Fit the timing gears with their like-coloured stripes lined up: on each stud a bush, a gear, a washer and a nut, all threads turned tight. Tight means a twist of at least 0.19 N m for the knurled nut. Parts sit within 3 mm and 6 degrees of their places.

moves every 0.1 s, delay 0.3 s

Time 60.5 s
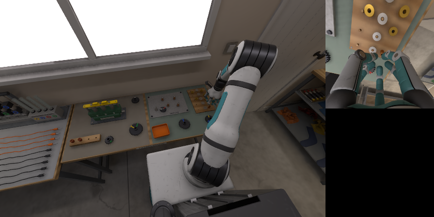C556 R594695393500600500591500459026t500479646i519494647m512517647r488517646l481494647e564559328 E488556

hold
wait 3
R498499498
hold
hold
hold
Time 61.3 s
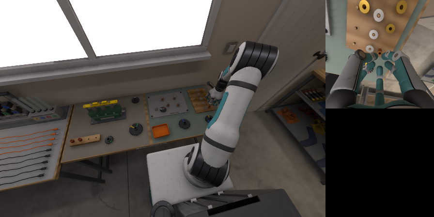C556 R595695393500600500591500458026t500479646i519494647m512517647r488517646l481494647e565559328 E488556

R500505500
R500511500
R500516499
R500518499
R500519499
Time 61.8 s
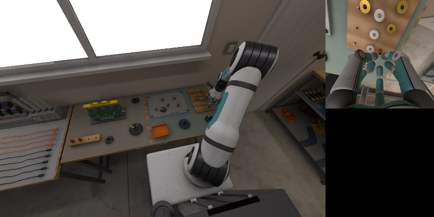C556 R595697393500600500591500458026t500479646i519494647m512517647r488517646l481494647e565561330 E488556

R500516500
R500512499
R500508499
hold
hold
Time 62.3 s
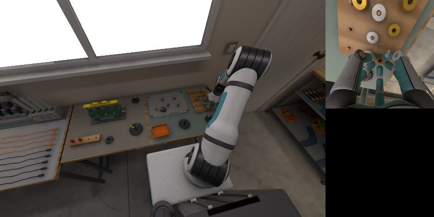C556 R595707393500600500591500458026t500479646i519494647m512517647r488517646l481494647e567566334 E488556

hold
hold
Rt500503501i496501500m497497500r502498501l504501500
Rt500505501i495501500m497495500r502497501l505501500
Rt500505500i495502500m497495500r503496500l505501500
Rt500506499i494502499m496495499r504495499l506502499
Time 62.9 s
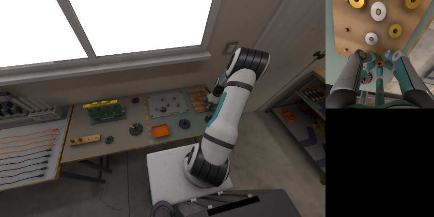C556 R595708393500600500591500458025t500480647i519494647m512517647r488517647l481494647e567567334 E488556

Rt500506499i494502499m496495499r504495499l506502499
Rt500505500i494502500m499499500r503496500l501501500
Rt500502498i496501497m497496497r502497497l505502497
Rt500507495i489503493m492490493r507491493l512504493
Rt500511492i483505488m489484488r511485488l518505488
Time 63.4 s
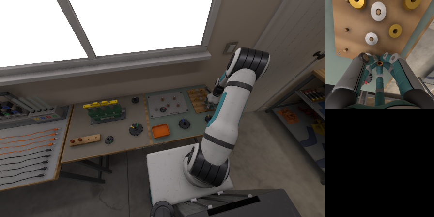C556 R595708393500600500591500458013t500487647i513496648m509512648r491512648l486496648e567567334 E488556

Rt500512493i482506488m488484488l519506488
Rl518506488
Ri483506489
hold
hold
R499493499
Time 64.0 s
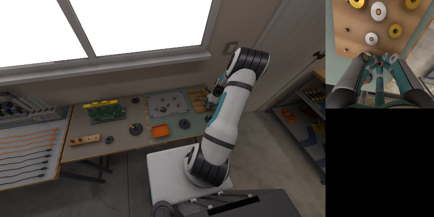C556 R595708393500600500591500458011t500488646i512496646m508511647r492511646l488496646e567567334 E488556

R498485499
R493475499
R485469498
R472472497
R460479497
R452488498
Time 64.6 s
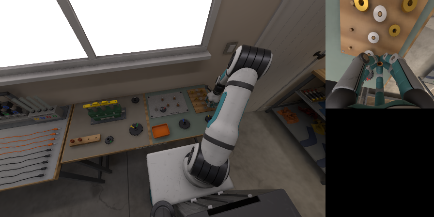C556 R593701393500600500591500458011t500488646i512496646m508511647r492511646l488496646e564560330 E488556

R448495498
R447499497500500500500
R447499496
R447500496
R447499497
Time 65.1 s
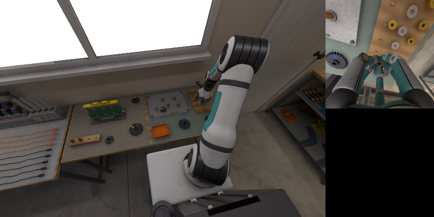C556 R568693392500600500591500458011t500488646i512496646m508511647r492511646l488496646e550553327 E488556

R447499496
R447499497
R448500497
R448499497
R448499497
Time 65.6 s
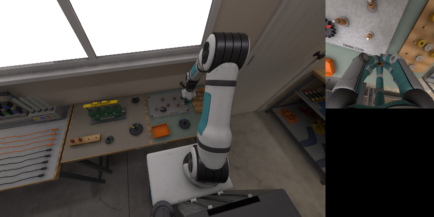C556 R539693391501600500591499458011t500488646i512496646m508511647r492511646l488496646e536551327 E488556

R448499496
R448499496
R448500497
R452501497
R458502498
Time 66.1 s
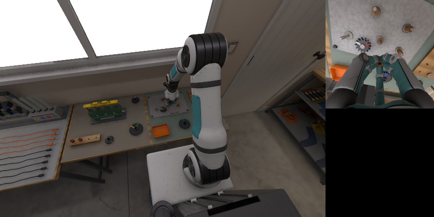C556 R509693390501600500591499458011t500488646i512496646m508511647r492511646l488496646e522552326 E488556

R471504498
R484505499
R494503499
hold
hold
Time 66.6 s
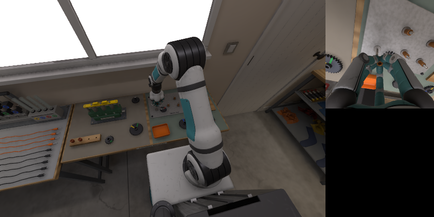C556 R487695389501600500591499458011t500488646i512496646m508511647r492511646l488496646e513556327 E488556

hold
hold
hold
R502498500t500510494m488485488r511486489l517507489
R503498500
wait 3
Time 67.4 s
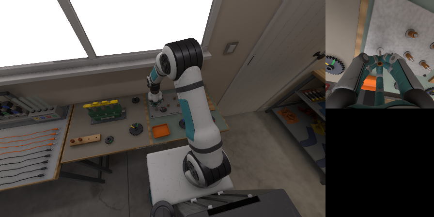C556 R486696389500600500591500458011t500488646i512496646m508511646r492511646l488496646e513556327 E488556

R501501499
R501503498
R501504499
R501504499
R501504499
R501504499
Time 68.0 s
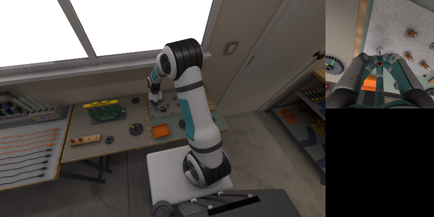C556 R486697389500600500591500458011t500488646i512496646m508511646r492511646l488496646e512557328 E488556

R501504499
R502504499
R502503499
R501503499
R501504499
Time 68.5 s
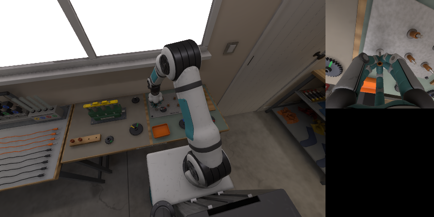C556 R486700389500600500591500458011t500488646i512496646m508511646r492511646l488496646e512558329 E488556

R501504500
R501504500
R501504499
R501504499
R501504499
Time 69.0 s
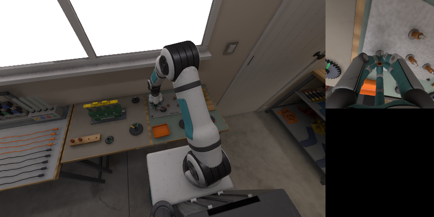C556 R486702389500600500591500458011t500488646i512496646m508511646r492511646l488496646e511560330 E488556

R501504499
R501504499
R501504499
R501504499
R501504499
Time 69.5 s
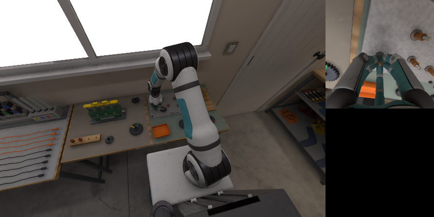C556 R486705389500600500591500458011t500488646i512496646m508511646r492511646l488496646e511562332 E488556

R501504499
R501503499i483507489m487485488l517506489
hold
hold
R501499499
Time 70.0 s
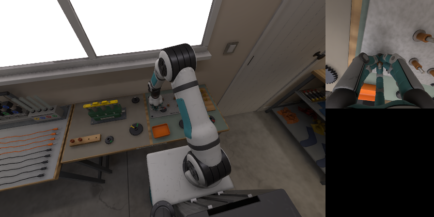C556 R486708389500600500591500458010t500488646i512496646m508511646r492511646l488496646e510563333 E488556

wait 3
Rt500506497i489504494m492491494r507492495l511504494
R501500499t500501499i498501499m499498499r501498499l502501499
Rt500499500i501500500m500501500r500501500l499500500
hold
Rt500499499i501500499m500501499r500501499l499500499
Rr499501499
Rt500496500i504499500m502503500r497503500l496499500
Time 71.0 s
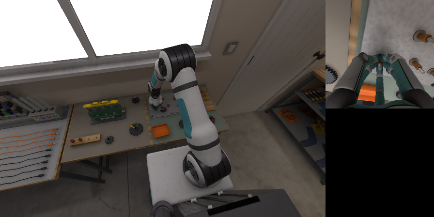C556 R486708389500600500591500458014t500486646i514496647m509512647r491513646l486495647e510563333 E488556

Rt500492501i509497500m505507500r494507500l491497500
Rt500490501i511496500m507509500r494508501l490497500
Ri508497500m505506500r496506501
Rt500496500
hold
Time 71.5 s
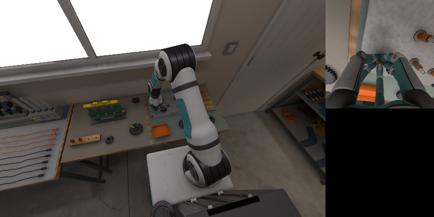C556 R486708389500600500591500458025t500480646i519494646m512516646r488517646l481494646e510563333 E488556

R501497500t500499500
R501491500
R501484499
R502476499500499500500
R506475498500497500500
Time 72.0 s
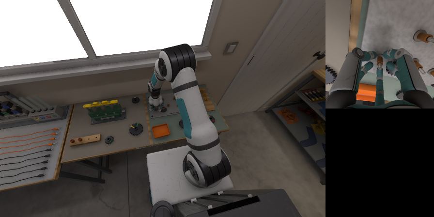C556 R486707389500600500591500458036t500474646i525492646m516521646r485521647l475492646e510562332 E488556

R516481496500494500500
R528488494500491500500
R540493492500487500500
R547497489500484500500
R550498488500483500500
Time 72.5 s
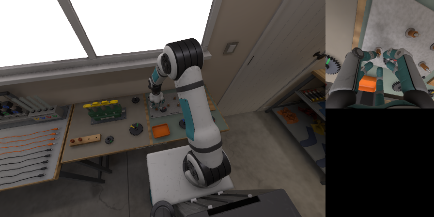C556 R491697388500600500593500464036t500474646i525492646m516521646r485521647l475492646e516555327 E488556

R551499489500483500500
R551499489500483499500
R550499489500483499500
R550499489499483500500
R550500489499483500500
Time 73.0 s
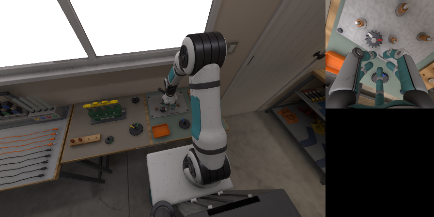C556 R517696382500600500600500494036t500474646i525492646m516521646r485521647l475492646e529549324 E488556

R550500489500482499500
R550499488500482499500
R550499488500483499500
R550499489500483499500
R550499489500483500500
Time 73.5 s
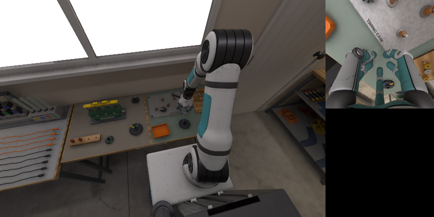C556 R544696376500600500596500527036t500474646i525492646m516521646r485521647l475492646e542547321 E488556

R550499489500483500500
R550500489500482499500
R548500489500483499500
R544501489500486499500
R536503491500490499500
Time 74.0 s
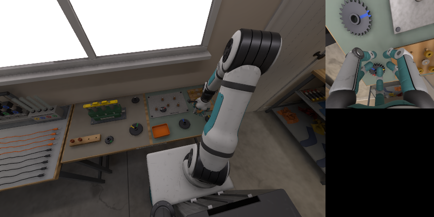C556 R572695370499600500582500557036t500474646i525492646m516521646r485521647l475492646e555547318 E488556

R524504494500493499500
R512504497500496499500
R504502499
R500500499500500500500
hold
